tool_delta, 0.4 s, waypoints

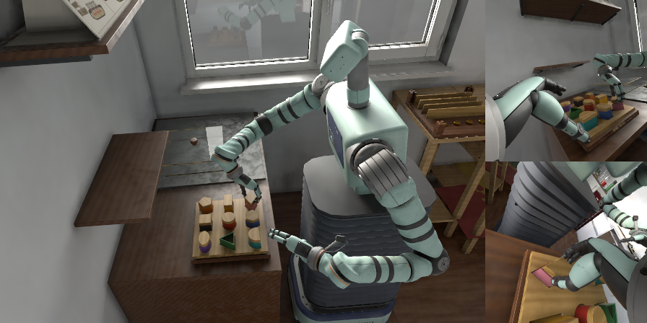R -22 927 920, 0 100 0, 86 0 -50, 33, tips 13 16 104, 21 62 105, 5 62 105. L 84 842 655, -30 62 73, 84 53 -10, 81, tips 13 10 103, 18 -89 104, 3 -90 105. Base. Camera 1005, -4 63 78, 100 6 0

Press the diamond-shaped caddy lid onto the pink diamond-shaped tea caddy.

R500500510500500500485t503531489i498484496m500485494 L500500500500500500500 B500500499
